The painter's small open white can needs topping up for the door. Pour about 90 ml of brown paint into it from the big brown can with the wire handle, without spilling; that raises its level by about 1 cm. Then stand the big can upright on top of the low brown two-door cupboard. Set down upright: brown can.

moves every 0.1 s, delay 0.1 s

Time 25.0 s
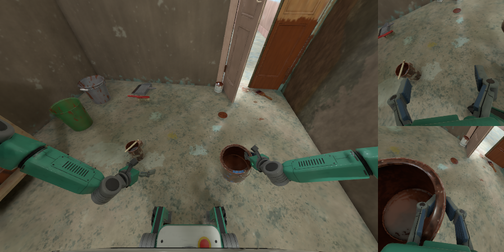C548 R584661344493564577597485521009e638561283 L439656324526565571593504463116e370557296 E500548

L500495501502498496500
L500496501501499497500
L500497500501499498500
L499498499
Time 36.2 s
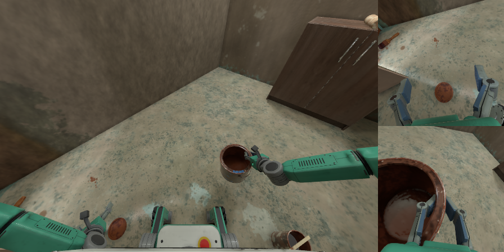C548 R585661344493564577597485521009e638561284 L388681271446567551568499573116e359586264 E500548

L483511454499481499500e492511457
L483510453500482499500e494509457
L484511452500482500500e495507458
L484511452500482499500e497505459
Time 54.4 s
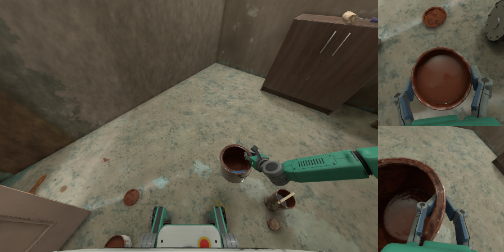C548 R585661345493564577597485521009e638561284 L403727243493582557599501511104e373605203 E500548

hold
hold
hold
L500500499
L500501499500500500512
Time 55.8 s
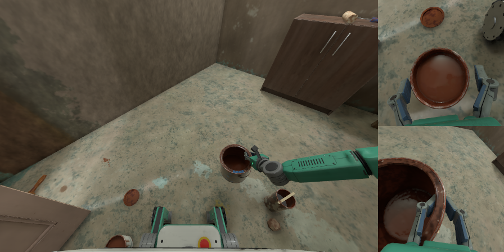C548 R585661344493564577597485521009e638561284 L404726242494582557599501511116e373605203 E500548

L502473496502502500500
L504467505503502500500e482482496
L505463516504503499500e480482500
L505464527505505499500e480483507
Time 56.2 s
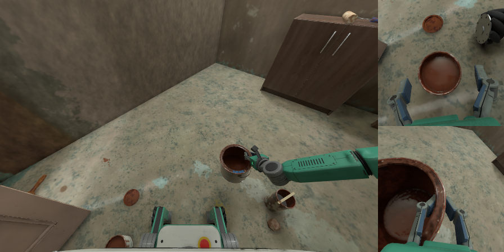C548 R585661345493564577597485521009e638561284 L406715241495581558600501509116e366598201 E500548

L505465537506506500500e483486513
L506466540506506500500e484488515
L506466540506506500500e485489515
L506466540506506499500e487489515
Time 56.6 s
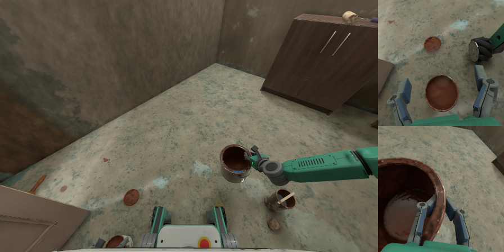C548 R585661345493563577597485521009e638561284 L408699255500577564600500501116e358591205 E500548

L507467540505505499500
L510469540505506500500
L513470540505506500500
L516471540505506499500
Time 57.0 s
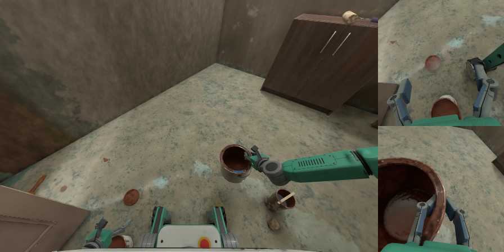C548 R585661344493564577597485521009e638561284 L412685272506572569600500492116e353587213 E500548

L519473540504506499500e499502516
L521475540503506499500e501505517
L522476540503506499500e502507520
L522476540503506499500e503507522
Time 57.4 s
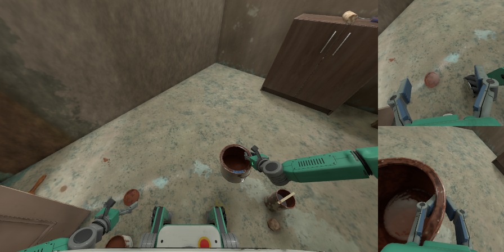C548 R585661344493564577597485521009e638561284 L420674290512568572599500483116e352587220 E500548

L523476540503506499500
L522476540504506499500
L522476539504507499500
L522477537503506499500
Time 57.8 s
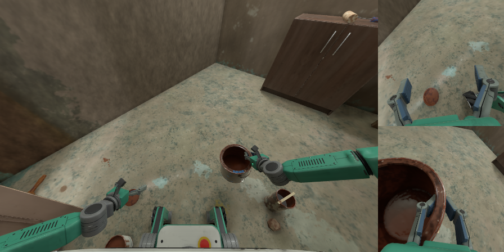C548 R585661344493564577597485521009e638561284 L430664308520565574597500474116e354591230 E500548

L520478535502505499500
L515483527502505499500
L509488518
L504493508
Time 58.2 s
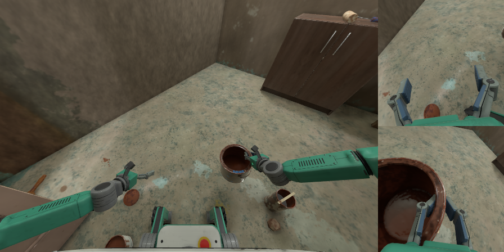C548 R584661344493564577597485521009e638561284 L439656323526562574594500466116e356592242 E500548

hold
L500499499
hold
hold
hold
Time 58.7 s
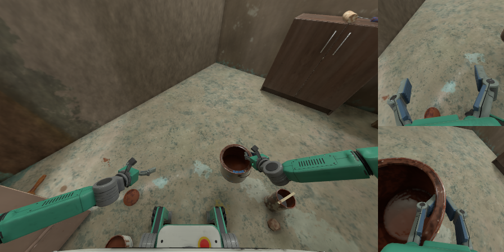C548 R584661344493564577597485521009e638561284 L440654325527562574594500466116e357592244 E500548

L499498499
hold
L499498499
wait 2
B500499503
B499496511
B499492522
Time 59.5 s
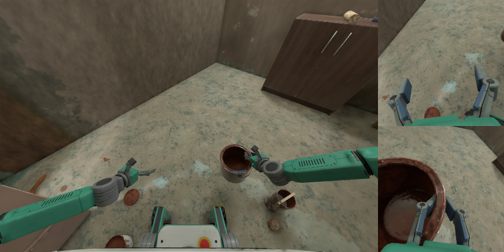C548 R585661344494564577597485521009e638561283 L440654325527562574594500466116e357592244 E500548

B499488534
B498485545
B498482554
B498479562
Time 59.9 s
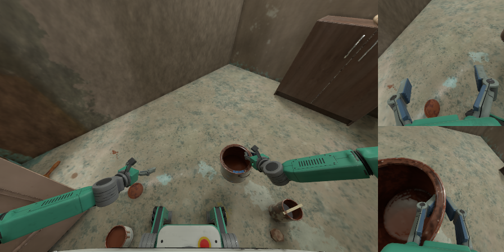C548 R585661344494564577597485521009e639561281 L440654325527562574594500466116e356592247 E500548

B498477569
B498476574
B498475576
B498474577
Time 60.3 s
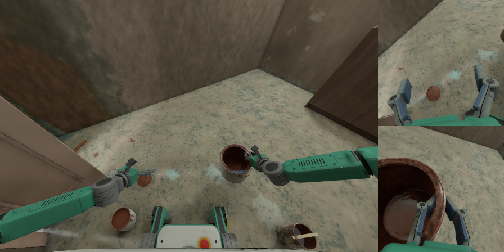C548 R585661344493564577597485521009e639561280 L440654325527562574594500466116e356592248 E500548

B498474577
B498475573
B499477568
R500494498500500503500 B499480561
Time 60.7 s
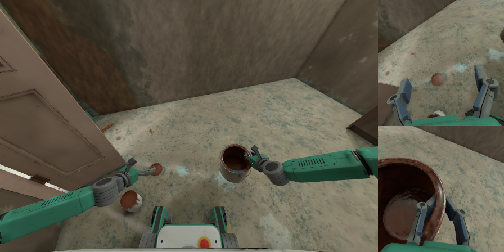C548 R584661344493563577597485521009e638561280 L440654325527562574594500466116e356592247 E500548

B498483553
B498486544
L499499499 B499489533
B500493521
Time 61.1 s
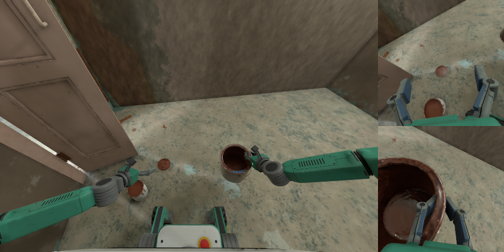C548 R584661344493563577597485521009e638561282 L439654325527562574594500466116e356592245 E500548

B500497509
B500500506
B499501511
B499502521
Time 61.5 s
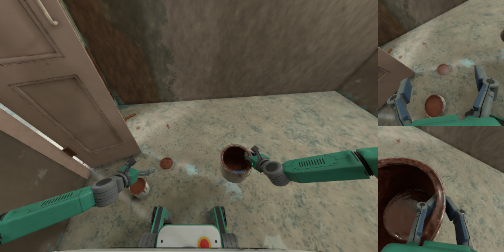C548 R584661344493563577597485521009e638561283 L439654325527562574594500466116e356592244 E500548

B500503530
B500504539
B499505548
B499505555
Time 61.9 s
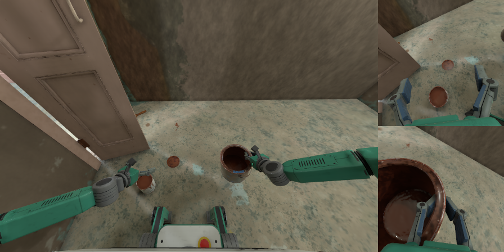C548 R584661344493563577597485521009e639561281 L439654325527562574594500466116e357592246 E500548

B499506561
B499506568
B499507573
B499507576
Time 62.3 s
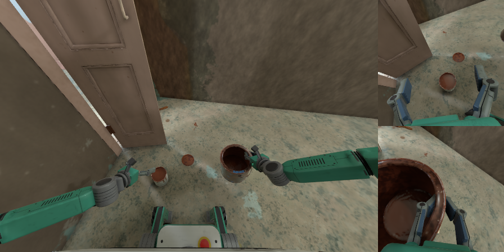C548 R584661344493563577597485521009e640561280 L439654325527562574594500466116e357592247 E500548

B499508579
R499494498 B499508581
B499508581
R499494498500500503500 B499507580
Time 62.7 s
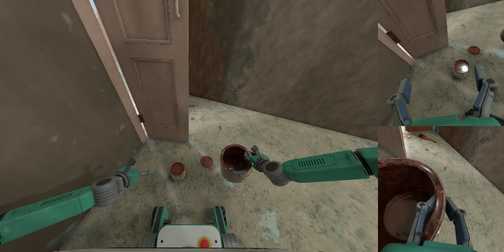C548 R584661344493563577597485521009e640561279 L439654325527562574594500466116e357592248 E500548

B499507579
B499507575
B499507571
R500494498500500502500 B499506566
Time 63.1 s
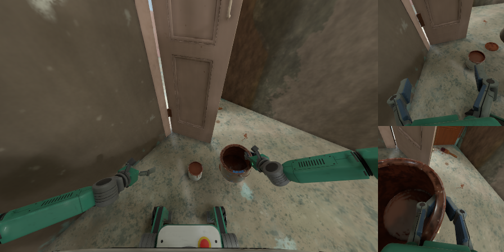C548 R584661344493563578597485521009e640561280 L440654325527562574594500466116e357592247 E500548

B499506560
B499505554
R499494498500500503500 B500504546
B500503537
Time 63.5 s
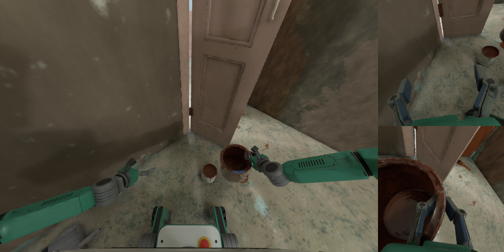C548 R585661344494562578597484521009e640561281 L440654325527562574594500466116e357592246 E500548

B500503528
B499502519
B500501510
hold
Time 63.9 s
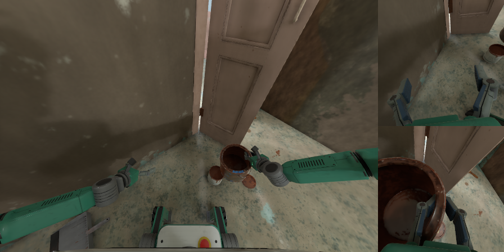C548 R585661344494562578597484520009e639561283 L440654325527562574594500466116e357592244 E500548

L500499500500501500500
R500494498499500502500 L500498499
R500494498498500503500 Le501502497
hold
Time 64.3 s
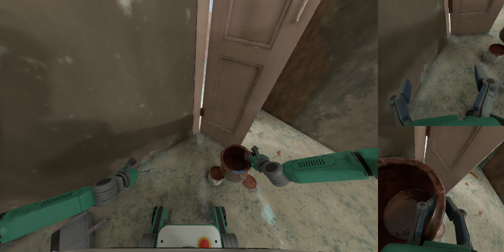C548 R585661344494563578597484521009e638561283 L440654325528562574594500465116e356592244 E500548

R499494499
hold
hold
hold
E489504
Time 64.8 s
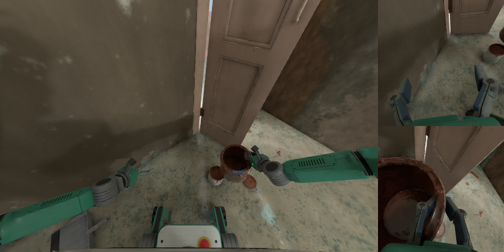C548 R585661344493563577597485521009e638561284 L440654325528562574594500465116e356592243 E500548

E465513
E438525
E421532
E425531
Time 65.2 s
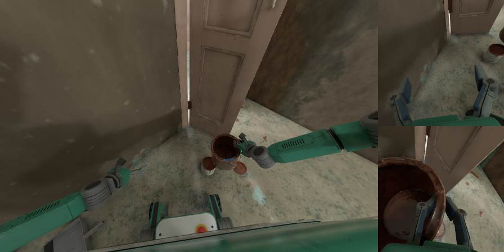C551 R565660358481563575592485536009e628560306 L426653315515562577598500481116e357591220 E491552

E449521
hold
hold
hold
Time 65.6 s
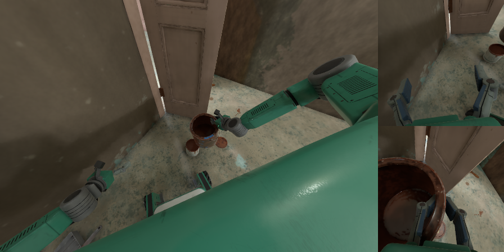C557 R537659371465563569582485555009e609558334 L410652298498562579600500502116e363590191 E478557

hold
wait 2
R504498506499500502500 L506502502501502500500
R508502514499500501500 L514506507502505499500
R511507521501501498500 L523511512504508498500
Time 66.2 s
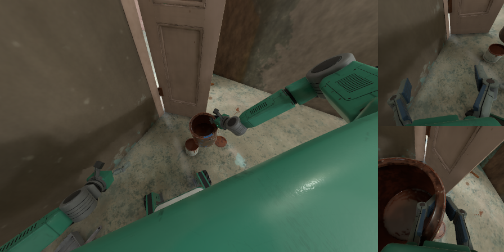C557 R537659372464563569581485556009e609558335 L410652298499561579600500502116e364591191 E478557

R511511522502500495500 L530515515506510498500
R509512518504500493500 L535517515506511498500
R506510512505500491500 L536517515506512498500
R501508504505500490500 L537517515506513498500
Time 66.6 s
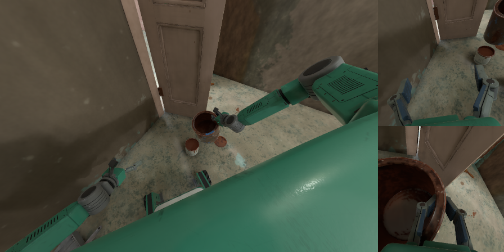C557 R541666382471562573580474554009e604562336 L423659305511555582599498488116e370598196 E478557

R498505499505500490500 L537518514506513498500
R496503496506500490500 L537517513507512498500
R495502495507500490500 L537517511507512497500
R495503494507501490500 L537517510506513497500
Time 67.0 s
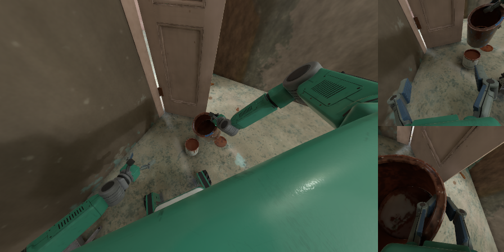C557 R541671383481558579574455551007e595567338 L439667311529547584595497469116e380607202 E478557

R496502495508502490500 L536517509506513498500
R494501495508501490500 L536517508506512498500
R496501494508501489500 L536517507506512498500
R494500494508500489500 L534515506506512498500
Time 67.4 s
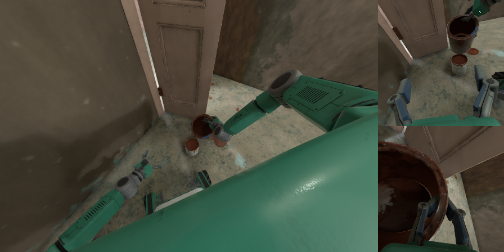C557 R539675381492551585566438543004e585573337 L455676316546538580587497451116e396616205 E478557

R494500494507501489500 L531514504505511498500
R493498495508501490500 L524511503504508498500
R493498495508500492500 L516507502503505499500
R496498496507500493500 L508503500501503500500
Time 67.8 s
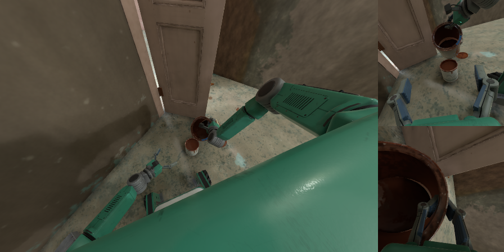C557 R536677379501542591554423535004e576580335 L469682318559530575578499438116e411621210 E478557

R497498496505501495500 L502499500
R499496497503501497500
hold
hold
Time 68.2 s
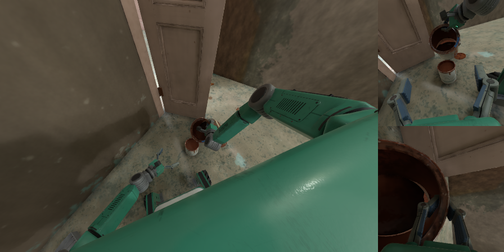C557 R534678378505537593548418530004e571583333 L471683318561530573577500436116e413622212 E478557

hold
hold
hold
R499494499
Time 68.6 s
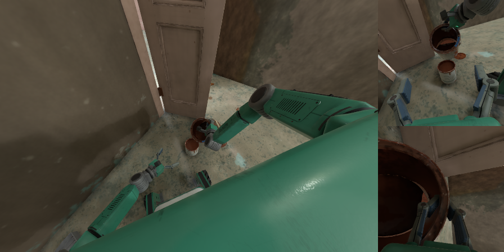C557 R535678378505537593548418530004e572583334 L471683318561530573577500436116e413621212 E478557

L499498500
hold
R500494499 L500498500
hold
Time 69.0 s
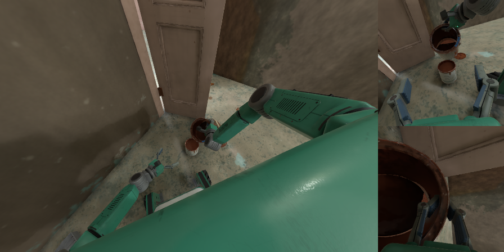C557 R534678378505537593548418530004e571583334 L471683319561530573577500436116e412621212 E478557

hold
hold
hold
hold
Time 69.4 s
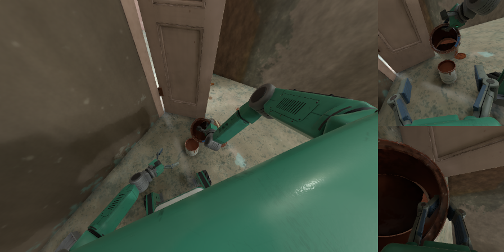C557 R535678378505537593548418530004e572583334 L471683319561530573577500436116e412621212 E478557

hold
hold
hold
hold
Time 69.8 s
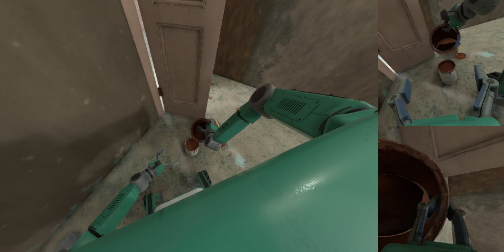C557 R535678378505537593548418530004e572583334 L471683319561530573577500436116e412621212 E478557

R499494498502500499500
R498494498503500498500
R496494497506501495500
R495494496507502494500
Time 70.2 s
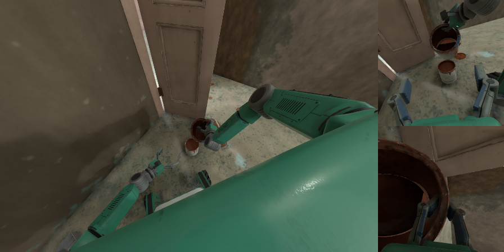C557 R534678378505535593547417529004e571584333 L471683319561530573577500436116e412621212 E478557

R494494495507502494500
R494493495508502495500
R494494495508502494500
R493494495508502494500
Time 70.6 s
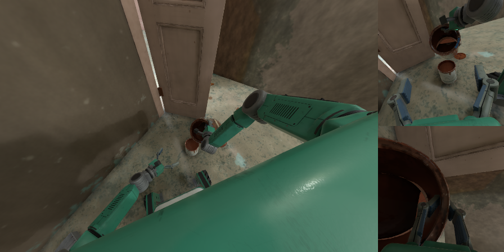C557 R532677376510526596541411519004e565588330 L471683319561530573577500436116e412621212 E478557

R494493495508502494500
R494493495507502494500
R494493496507502494500
R495494496507502494500
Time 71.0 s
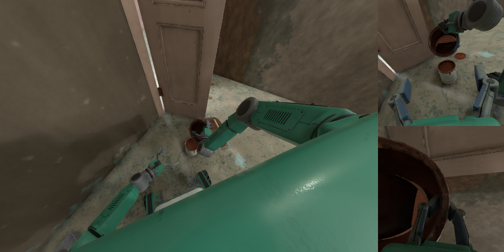C557 R529677374515516598534407510004e559593326 L471683319561530573577500436116e412621212 E478557

R496494496506501495500
R498494497
R498494498503500498500
hold
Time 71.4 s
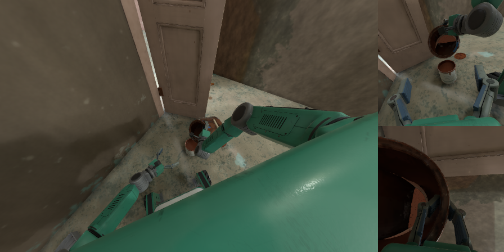C557 R528677373517510598530405504004e556595323 L471683319561530573577500436116e413621212 E478557

R500495499503500497500
hold
R500494500
hold
